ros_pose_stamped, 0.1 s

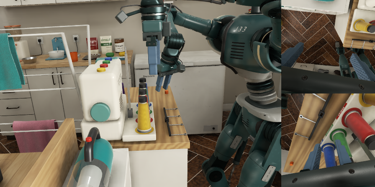R 419 -10 155, 20 -23 -95, 83 56 4, 34. L 501 306 328, 0 0 -100, -26 -96 0, 110. Base. Camera 618 960 480, -10 -94 -33, -99 13 -5
right_pose: {position: {x: 0.4188, y: -0.0097, z: 0.1546}, orientation: {x: 0.466, y: 0.872, z: -0.053, w: 0.143}}
right_gripper: {position: 0.0340}
left_pose: {position: {x: 0.5013, y: 0.3060, z: 0.3282}, orientation: {x: -0.991, y: 0.132, z: 0.001, w: 0.001}}
left_gripper: {position: 0.1100}
base: {forward: 0.0000, left: 0.0000, turn_left: 0.000}

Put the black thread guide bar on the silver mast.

right_pose: {position: {x: 0.4104, y: -0.0076, z: 0.1416}, orientation: {x: 0.516, y: 0.852, z: -0.027, w: 0.086}}
left_pose: {position: {x: 0.5014, y: 0.3060, z: 0.3282}, orientation: {x: -0.991, y: 0.132, z: 0.002, w: 0.001}}
base: {forward: -0.0001, left: 0.0000, turn_left: 0.000}
